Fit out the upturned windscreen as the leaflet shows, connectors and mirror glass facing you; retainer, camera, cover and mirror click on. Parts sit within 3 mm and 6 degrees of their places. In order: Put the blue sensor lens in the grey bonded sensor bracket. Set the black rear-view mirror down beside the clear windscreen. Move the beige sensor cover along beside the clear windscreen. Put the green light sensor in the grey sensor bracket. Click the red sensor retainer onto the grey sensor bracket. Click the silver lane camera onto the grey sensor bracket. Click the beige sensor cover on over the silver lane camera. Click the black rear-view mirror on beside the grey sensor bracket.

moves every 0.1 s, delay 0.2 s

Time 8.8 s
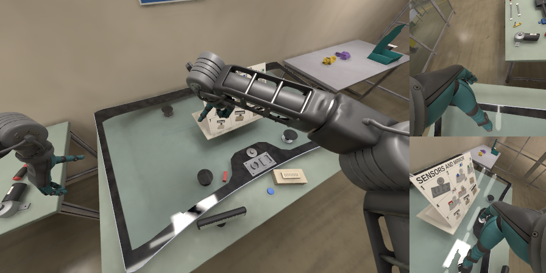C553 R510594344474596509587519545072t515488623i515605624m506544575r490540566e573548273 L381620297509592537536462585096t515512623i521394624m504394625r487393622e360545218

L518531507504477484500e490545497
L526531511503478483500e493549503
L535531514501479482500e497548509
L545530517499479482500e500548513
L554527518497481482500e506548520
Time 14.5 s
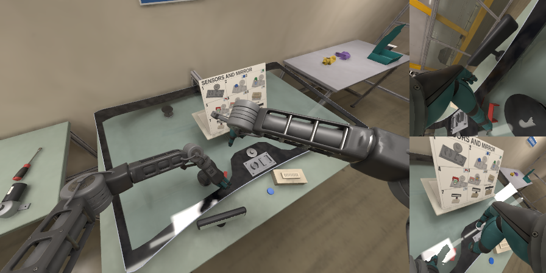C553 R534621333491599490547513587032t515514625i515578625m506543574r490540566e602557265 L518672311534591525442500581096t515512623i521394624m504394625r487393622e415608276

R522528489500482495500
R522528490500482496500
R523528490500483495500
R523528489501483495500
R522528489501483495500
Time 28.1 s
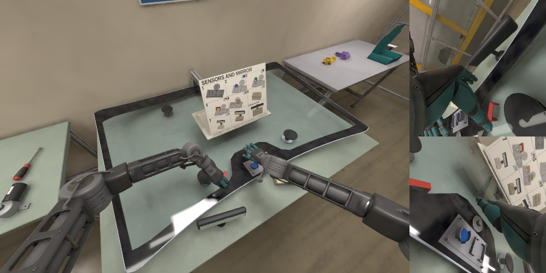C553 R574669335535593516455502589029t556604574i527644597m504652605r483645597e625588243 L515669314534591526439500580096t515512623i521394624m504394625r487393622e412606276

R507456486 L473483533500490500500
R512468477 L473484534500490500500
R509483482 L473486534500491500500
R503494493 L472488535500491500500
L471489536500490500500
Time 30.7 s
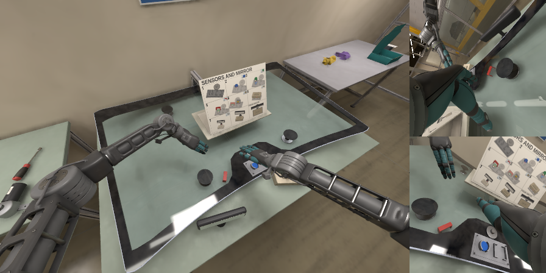C553 R554657319484598493472502596029t556604575i527644597m504652605r483645597e630591234 L488656348524591535418500557096t515512623i521394624m504394625r487393622e406598277

R471506487487513525500e497520493
R472504489485515527500e496521492
R475501490483516527500e496522490
R478500492482517528500e496523487
R481499494482519529500e496523485
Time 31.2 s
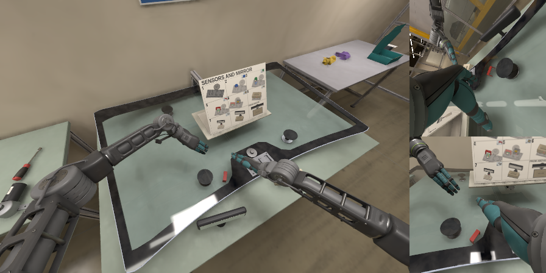C553 R537659312439577480491519598029t556604575i527644597m504652605r483645597e628602230 L488656347524591535418500557096t515512623i521394624m504394625r487393622e406598277

R485498496481520529500e495523483
R491498498479521529500e495523481
R497499501478522530500e495523479
R502500502477524530500e494522477
R507501503476524531500e494521474
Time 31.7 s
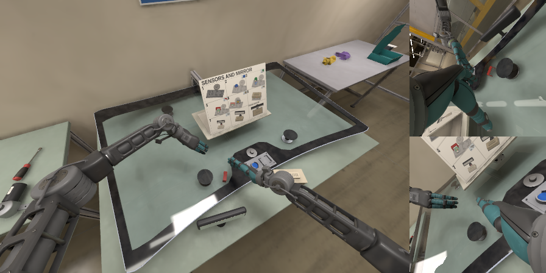C553 R528657310404528490507552585029t556604575i527644597m504652605r483645597e625614221 L488656348524591535418500557096t515512623i521394624m504394625r487393622e406598277

R509502502475525532500e492521473
R508503501473525534500e490522472
R505502498471525537500e487523470
R502501495469525541500e483524467
R500499491468524545500e480524465
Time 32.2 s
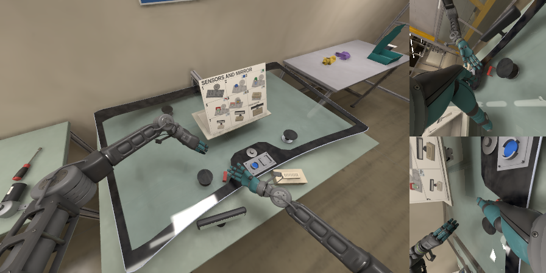C553 R531655312410475535495587549029t556604575i527644597m504652605r483645597e620626207 L488656347524591535418500557096t515512623i521394624m504394625r487393622e406598277

R499497488469523546500e477523464
R499496487470521546500e475521463
R501496486471519547500e474518463
R504498485472519547500e473514462
R508499483474518545500e473511461
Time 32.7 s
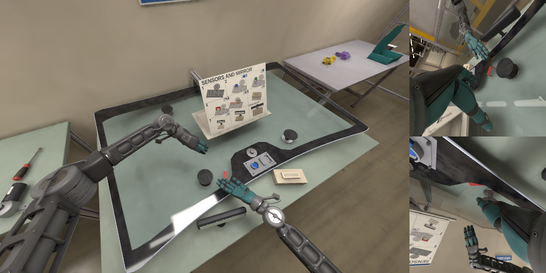C553 R533653309468458585436576513029t556604575i527644597m504652605r483645597e609637188 L488656347524591535418500557096t515512623i521394624m504394625r487393622e406598277

R511500482476518544500e472508460
R514503481478519544500e472505461
R516504481479519543500e472501462
R518505479481519543500e472498462
R519506478483519541500
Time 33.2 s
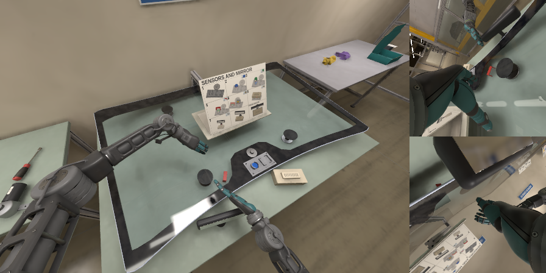C553 R541655300521498598403512521029t556604575i527644597m504652605r483645597e595640168 L488656347524591535418500557096t515512623i521394624m504394625r487393622e406598277

R520506478485519538500e473493465
R520506477487519536500e475491468
R521505477488519534500e476489470
R521505477490519532500e476488472
R520505478492519529500e477486474
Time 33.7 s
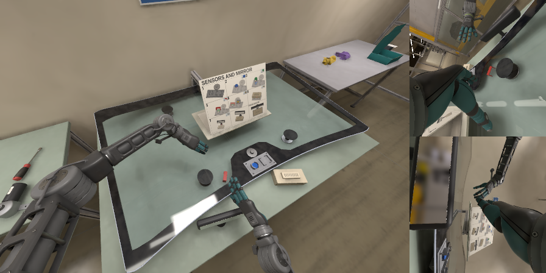C553 R552661287537548580429459557029t556604575i527644597m504652605r483645597e582635150 L488656348524591535418500557096t515512623i521394624m504394625r487393622e406598277

R519505478493519527500e479486477
R518503478494518524500e480486479
R517503479495516522500e482486481
R516502481496515519500e483486483
R515501483497515517500e485487486
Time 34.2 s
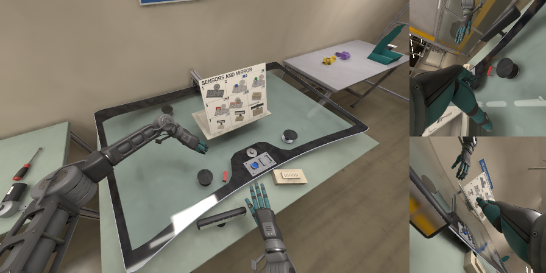C553 R562664275528575560479444580029t556604575i527644597m504652605r483645597e572628138 L488656347524591535418500557096t515512623i521394624m504394625r487393622e406598277

R513501484498513515500e487488488
R511501486499511512500e489490490
R510501488499510510500e490491492
R508500491499508508500e492492494
R506500493499506506500e494494495
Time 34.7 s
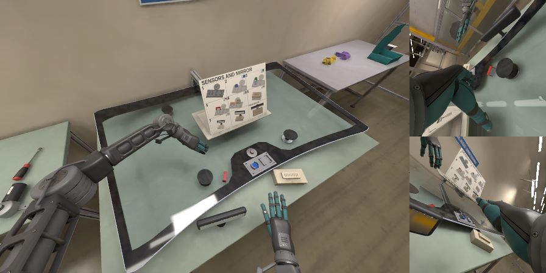C553 R569665266519584551514446583029t556604575i527644597m504652605r483645597e566622132 L488656347524591535418500557096t515512623i521394624m504394625r487393622e406598277

R505500494499505504500e495496497
R503500497500503502500e497498498
R501500499e499499499
R500501500500500500500
R500500500
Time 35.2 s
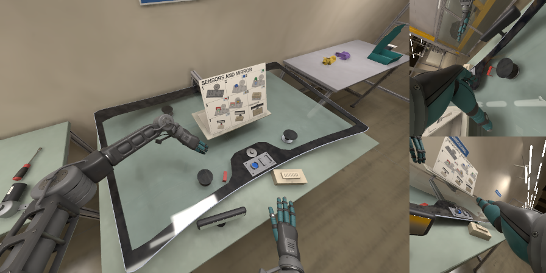C553 R571665263516586549527449582029t556604575i527644597m504652605r483645597e564620130 L488656347524591535418500557096t515512623i521394624m504394625r487393622e406598277

hold
R500503500
R499521500e502505503
R499541500e505510508
R499550500e507513511
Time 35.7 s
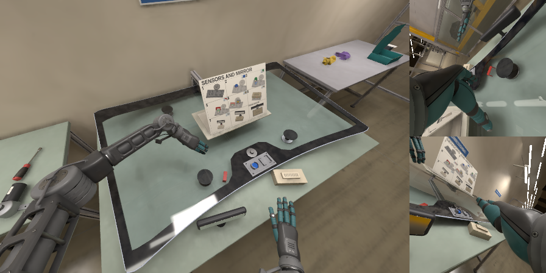C553 R571666263516586548527449582029t556604575i527644597m504652605r483645597e564621131 L488656347524591535418500557096t515512623i521394624m504394625r487393622e406598277

R499550500e508514512
R499546500e512513513
R500538500e517511513
R501522500e513506508
Re506502503
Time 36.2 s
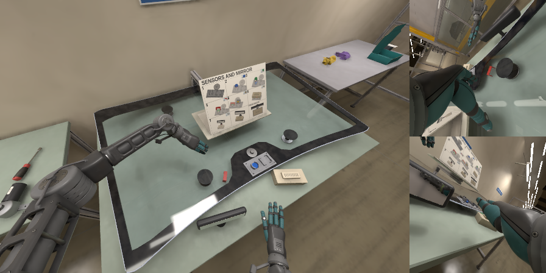C553 R571691263516586549526449582029t556604575i527644597m504652605r483645597e570628137 L488656348524591535418500557096t515512623i521394624m504394625r487393622e406598277

hold
hold
R500500500
hold
hold
R523497504499496500500
